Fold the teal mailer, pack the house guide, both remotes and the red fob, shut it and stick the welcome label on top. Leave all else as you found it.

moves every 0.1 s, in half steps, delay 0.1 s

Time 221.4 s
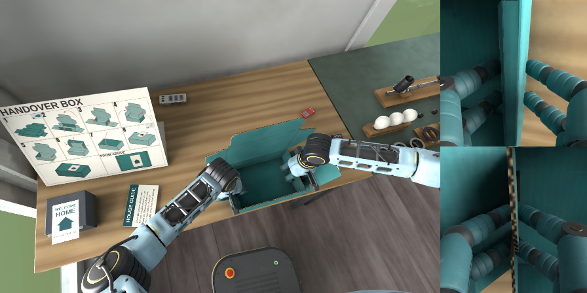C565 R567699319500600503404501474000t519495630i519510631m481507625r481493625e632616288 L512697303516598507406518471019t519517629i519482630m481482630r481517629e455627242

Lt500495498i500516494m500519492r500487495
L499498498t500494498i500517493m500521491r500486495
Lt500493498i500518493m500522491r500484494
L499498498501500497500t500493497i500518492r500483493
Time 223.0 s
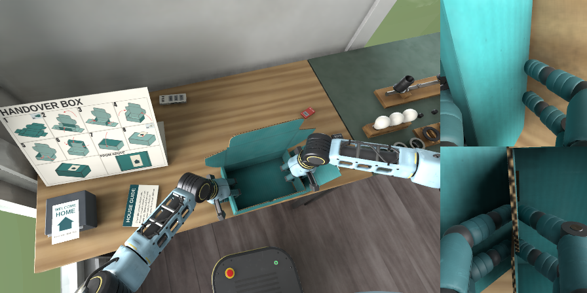C565 R567699319500600503404501474000t519495630i519510631m481507625r481493625e632616288 L511702302547587516417549475018t519517629i519483629m481484630r481517629e450628232

L503514498
Li500500501m500502500r500500501
Lt500503501i500503500m500505499r500498500
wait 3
L503516498
L503518498
L503520498
hold
hold
L503520498
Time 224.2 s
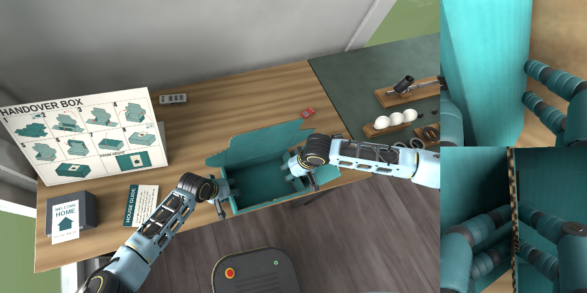C565 R567699319500600503404501474000t519495630i519510631m481507625r481493625e632616288 L511702302546587516416549475018t519517628i519483630m481484629r481516629e450628232

Lt500503502i500501500m500503500r500499500
Lr500500501
Lt500504502m500502500
Li500501500r500501501
L503518498t500503502i500503500m500505499r500499500
L501512497
L501508497i500503499
L501508497t500503501
L501508497r500498500
L501508497501500494500
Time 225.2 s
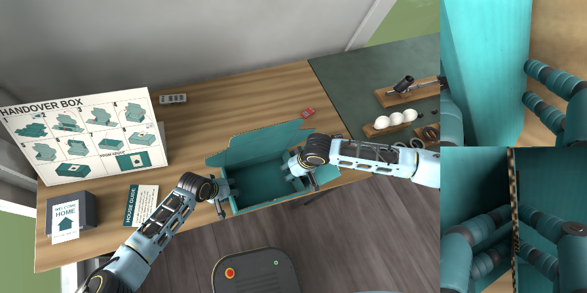C565 R567699319500600503404501474000t519495630i519510631m481507625r481493625e632616288 L511702302546587515416549475018t519517629i519483629m481484630r481517629e450628232

L498508497502500492500
L498510497503500489500
L498512497503500489500
L498516497503500489500i500501500r500497499
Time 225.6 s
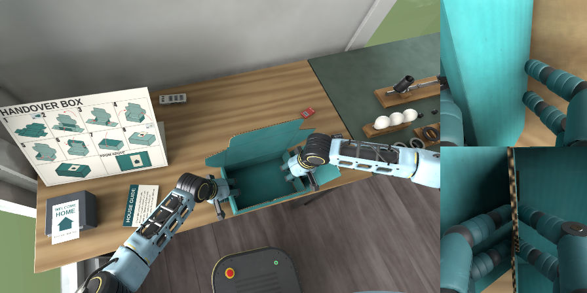C565 R567699319500600503404501473000t519495630i519510631m481507625r481493625e632616288 L511702302548586516418551475018t519518629i519483629m481484630r481517629e450628231

L498516497503500489500
hold
hold
hold
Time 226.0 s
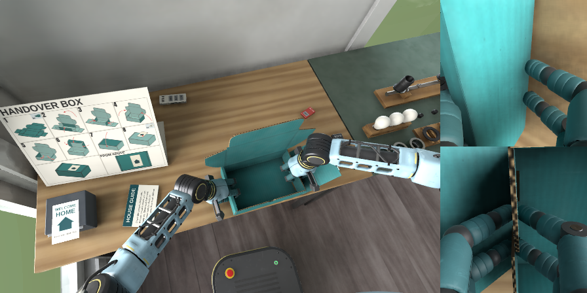C565 R568699319500600503404501473000t519495630i519510631m481507625r481493625e632616288 L511702303551585517419553476020t519518628i519482629m481483630r481518629e450628231

hold
L501502497498500504500i500503500r500497500
L503490498495500515500
L506484499491500527500
L509482499489500535500
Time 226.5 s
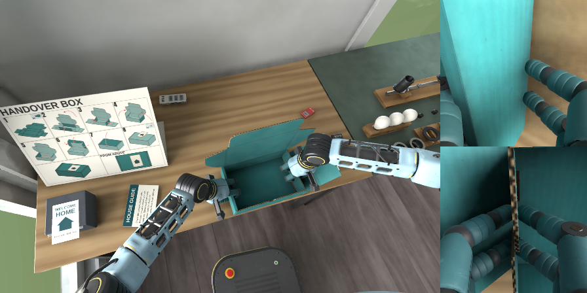C565 R567699319500600503404501473000t519495630i519510631m481507625r481493625e632616288 L511702302547587516417550475020t519518629i519483629m481484630r481518629e450628231

L512482500487500543500t500497500i500505499m500507498r500493498
L511488503487500548500t500496500i500506499m500508498r500492498
L509490504488500542500t500495499i500507498m500509497r500490497
L506492501492500529500t500494499i500507498m500509497r500488497
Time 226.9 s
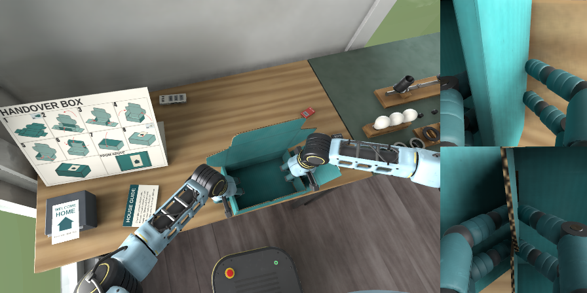C565 R567699319500600503404501474000t519495630i519510631m481507625r481493625e632616288 L512699302528596509408530473015t519518630i519487629m481488629r481517630e453627238

Lt500494498i500507497m500509496r500486495
Lt500493498i500507497m500510496r500485494
Lt500493497i500508496m500511495r500484493
L501500502t500492497i500509496m500513495r500483493
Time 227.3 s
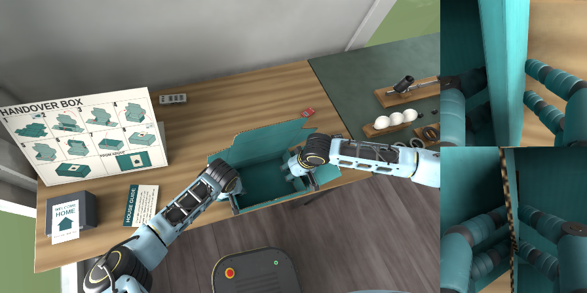C565 R567699319500600503404501474000t519495630i519510631m481507625r481493625e632616288 L512699302516599506406517472012t519517630i519488629m481489629r481517630e456627242

Lt500491497i500511496m500514494r500482492
Lt500491496i500512495m500515493r500481491
Li500511495
R502500499500500500500 Lm500514494
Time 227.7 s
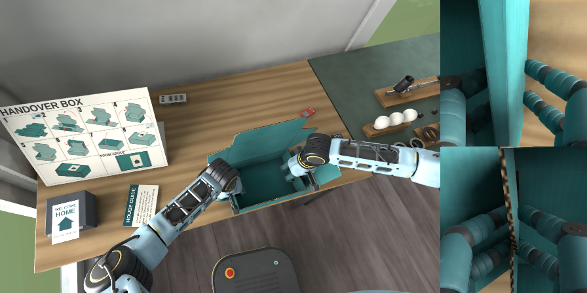C565 R567699319500600503404501474000t519495630i519510631m481507625r481493625e632616288 L512699303516599506406517472010t519516629i519489628m481490629r481516630e456627242

L502500499i500509497m500512495
Li500507497
Lm500510496
Lt500491498i500508497m500512495r500482493
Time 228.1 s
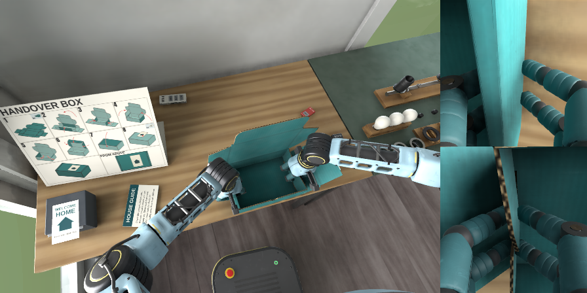C565 R568698319500600503404501474000t519495630i519510631m481507625r481493625e633616288 L512699303516599506406517472005t519514628i519492627m481492628r481514629e456628242

Lt500494499i500507498m500510496r500485495
Lt500496499i500505498m500509496r500488495
Lt500497499i500504498m500507497r500490496
R501504497 L502498499501500497500t500499500i500501500m500504499r500493498
R502508496497500499500 L499500498503500493500t500501501i500498501m500501500r500496499
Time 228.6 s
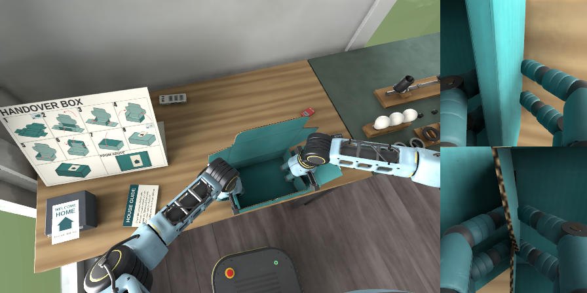C565 R568698319500600503404501474000t519495630i519510631m481507625r481493625e633616288 L512699303516599506406517472006t519513629i519491628m481491629r481513630e456627242

R501510494 L499500498502500499500t500502501i500496501m500499500r500497499
L503498501498500515500t500502500i500496501m500499500r500498499
L506496501494500525500t500502501m500498501r500499500
L506496501495500522500t500502501i500495501m500493501r500504501
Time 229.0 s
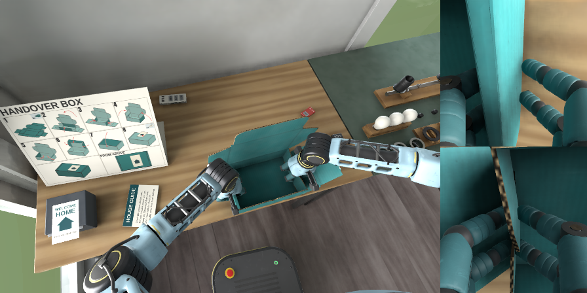C565 R567699319500600502404501474000t519495630i519510631m481507625r481493625e632616288 L512699303514599506405515472012t519515630i519487630m481489630r481514630e456627242

Li500496501r500504501
Li500497501m500495501r500503501
hold
Lr500500501
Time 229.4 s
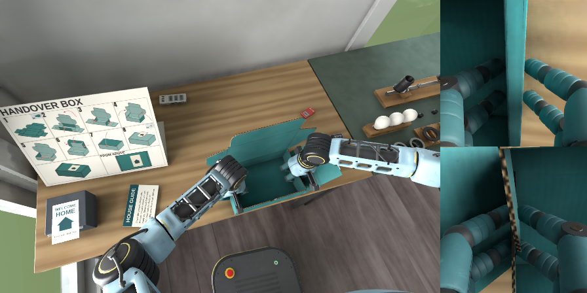C565 R567699319500600502404501474000t519495630i519510631m481507625r481493625e632616288 L513698303506600504404507472017t519517631i519484630m481483631r481518631e459628245

R502500499500500500500 Lr500499499
Lr500499499
R502500499
hold
hold
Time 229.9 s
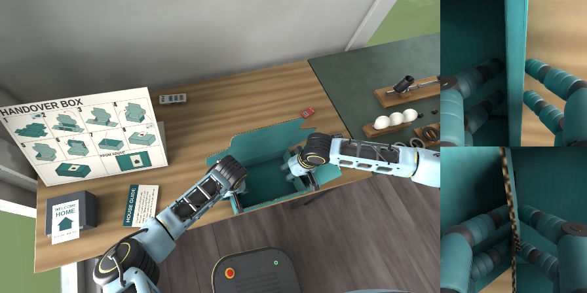C565 R568698319500600502404501474000t519495630i519510631m481507625r481493625e633616288 L513699303506600504404507472018t519517631i519483631m481483631r481517631e459628245

hold
R501506497 L496502498505500485500
R501510494497500499500 L494502499508500474500
L496500498504500488500
L500498500496500509500
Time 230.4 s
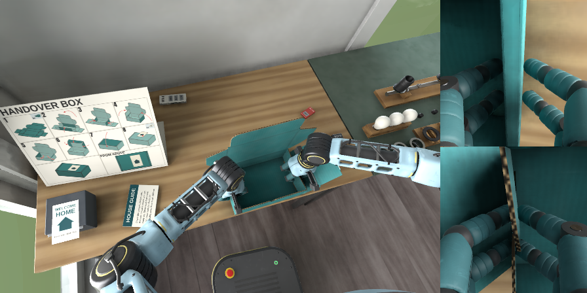C565 R568698319500600502404501474000t519495630i519510631m481507625r481493625e632616288 L513699303510599505405511472018t519517631i519483631m481483631r481517631e457628243

R502510496 L503496501495500519500
hold
hold
L502498499499500503500
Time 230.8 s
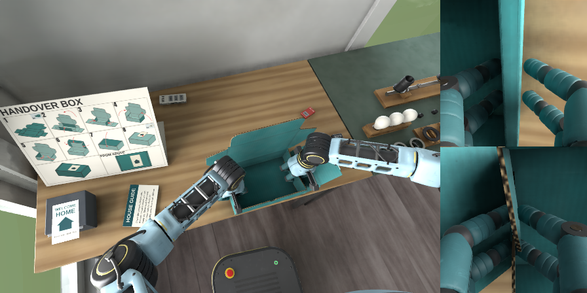C565 R567699319500600502404501474000t519495630i519510631m481507625r481493625e632616288 L512698303507600504404508472018t519517631i519483631m481483631r481517631e459628245

hold
hold
hold
L499500498t500496500i500504500m500505500r500496500
hold
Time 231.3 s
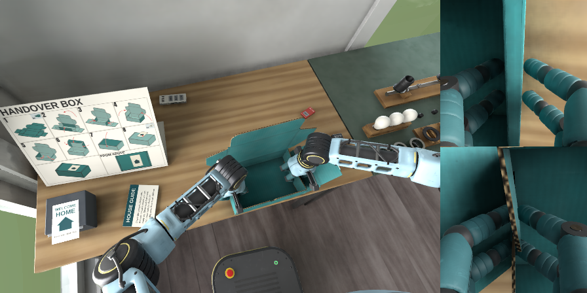C565 R567699319500600502404501474000t519495630i519510631m481507625r481493625e632616288 L512698303506600504404507472018t519517631i519483631m481483631r481517631e459628245

L495498496502500492500t500496500i500504500m500505500
L493496497505500485500t500501500i500504500m500505500r500496500
L493492497505500481500i500504500m500505500r500501500
L493492497506500482500i500504500m500505500
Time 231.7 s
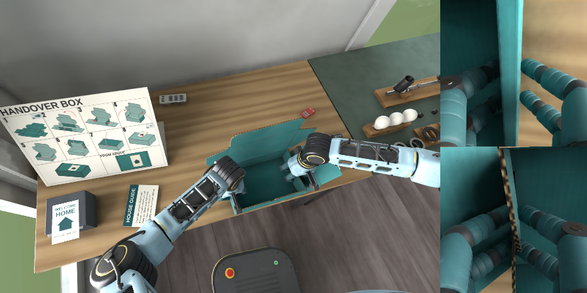C565 R567699319500600502404501474000t519495630i519510631m481507625r481493625e632616288 L512698303509599505405510471010t519514631i519487631m481488631r481514631e457627244

L493494497503500486500t500495498i500507497m500508496r500493497
L496496498t500484493i500522488m500524487r500476489
Lt500475487i500534476m500536474r500464477
Lt500476486i500537472m500538470r500463474
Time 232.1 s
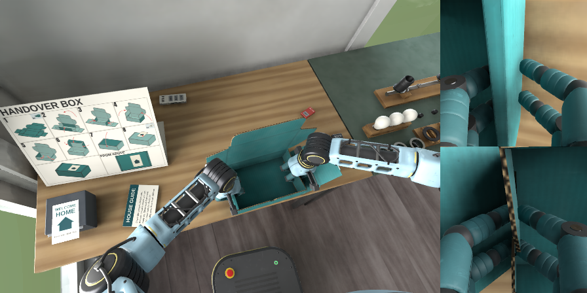C565 R567699319500600502404500474000t519495630i519510631m481507625r481493625e632616288 L511697302518598507406519472005t519511629i519490630m481490631r481511630e454627241

Lm500539469
Lt500478487
L499500498502500492500t500483492i500531480m500532478r500471482
L499502498507498477500t500489495i500523487m500525485r500479488
L499506498512498462500t500492497i500518490m500520489r500483492
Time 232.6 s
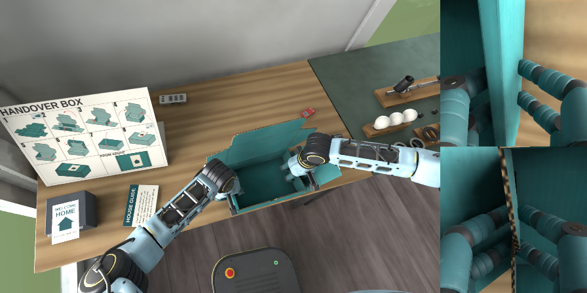C565 R567699319500600502404500474000t519495630i519510631m481507625r481493625e632616288 L511697302518598507406519472003t519509629i519490630m481491631r481510629e454627240

L499508498514496454500t500494498i500514493m500516492r500487494
L499512498513498457500t500496499i500512494m500514493r500490496
L500516500512498467500t500497499i500510495m500512494r500492497
L500520500508498479500t500498500i500509496m500512494r500494498
